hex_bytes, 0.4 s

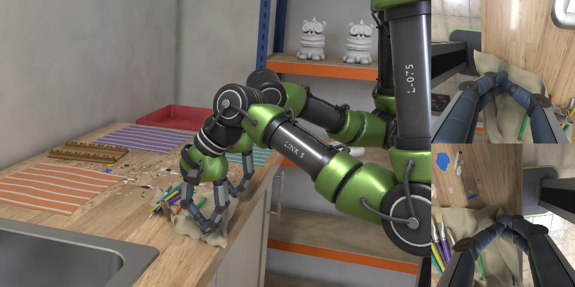R 61 395 1053, 7 100 -2, 95 -7 -29, 0, tips 0 -6 146, 12 4 148, -12 4 147. L 0 395 862, 7 100 -3, -95 8 30, 0, tips 0 2 144, 12 -1 146, -12 -2 146. Base. Camera 1330, 1 27 96, 100 -5 0

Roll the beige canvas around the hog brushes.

800800800800800800CCE80069F85A80095A841800948841800800800800800800FFF800800800800800800800800800800800800
